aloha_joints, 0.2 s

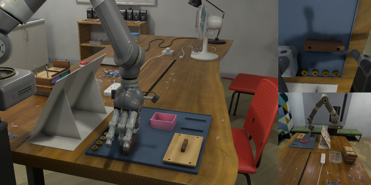R joints 40 41 -40 120 35 41 56, 186 -436 79, 0 0 -100, -100 -1 0, 116, tips 0 -71 176, 30 124 157, 0 68 178, -30 125 157. Torso joints 751. Base. Camera -765 -788 609, 89 30 -35, 32 -95 0
[0.699, 0.708, -0.692, 2.103, 0.616, 0.719, 0.980, 0.76, 0.000, -0.071, 0.176, 0.030, 0.124, 0.157, 0.000, 0.068, 0.178, -0.030, 0.125, 0.157, 0.751, 0.000, 0.000, 0.000]

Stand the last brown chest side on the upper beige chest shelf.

[0.730, 0.744, -0.652, 2.098, 0.670, 0.679, 0.955, 0.76, 0.000, -0.071, 0.176, 0.030, 0.124, 0.158, 0.000, 0.069, 0.178, -0.030, 0.124, 0.157, 0.751, 0.000, 0.000, 0.000]
